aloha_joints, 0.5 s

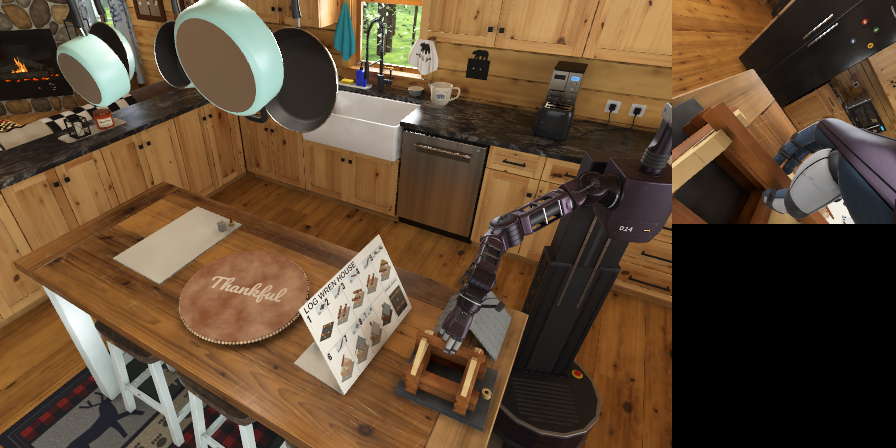R joints 55 59 -39 50 51 -55 2, 558 -555 1091, -4 -22 -98, 94 -33 3, 24, tips 12 21 105, 20 58 106, 5 57 105, -9 36 49, -18 34 45. Torso joints 824. Base. Camera 1364 -729 2043, -80 -14 -58, -17 99 -1
[0.954, 1.022, -0.677, 0.878, 0.884, -0.966, 0.040, 0.30, 0.012, 0.021, 0.105, 0.020, 0.058, 0.106, 0.005, 0.057, 0.105, -0.009, 0.036, 0.049, -0.018, 0.034, 0.045, 0.824, 0.000, 0.000, 0.000]

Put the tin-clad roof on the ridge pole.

[0.986, 1.052, -0.667, 0.939, 0.896, -1.033, 0.024, 0.29, 0.012, 0.022, 0.105, 0.020, 0.058, 0.106, 0.005, 0.057, 0.105, -0.009, 0.035, 0.054, -0.018, 0.033, 0.049, 0.824, 0.000, 0.000, 0.000]
